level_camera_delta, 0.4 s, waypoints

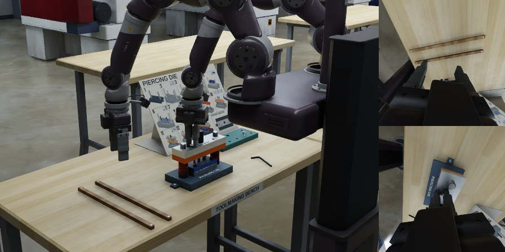R 8 598 1546, 0 100 0, -96 0 28, 12. L -202 552 1361, -1 100 1, -41 -1 91, 70. Base. Camera 736, 0 33 94, 100 0 0

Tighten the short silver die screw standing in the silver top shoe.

R503500498501577500488 L500500500 B500500500
